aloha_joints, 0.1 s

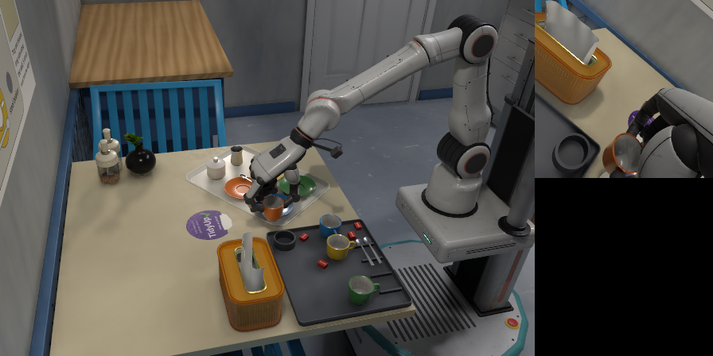R joints -3 6 111 1 30 -18, 653 64 824, 1 2 -100, 99 12 1, 30, tips 22 32 159, 23 101 160, 9 64 89, -14 61 80, -31 59 72. Torso joints 299. Base. Camera 951 1082 1655, -22 -79 -57, -97 25 3
[-0.047, 0.111, 1.935, 0.010, 0.515, -0.310, 0.22, 0.022, 0.032, 0.159, 0.023, 0.101, 0.160, 0.009, 0.064, 0.089, -0.014, 0.061, 0.080, -0.031, 0.059, 0.072, 0.299, 0.000, 0.000, 0.000]

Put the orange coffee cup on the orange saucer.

[0.020, 0.131, 1.913, -0.098, 0.511, -0.182, 0.10, 0.023, 0.049, 0.155, 0.025, 0.085, 0.155, 0.009, 0.064, 0.089, -0.015, 0.061, 0.079, -0.030, 0.059, 0.073, 0.299, 0.000, 0.000, 0.000]
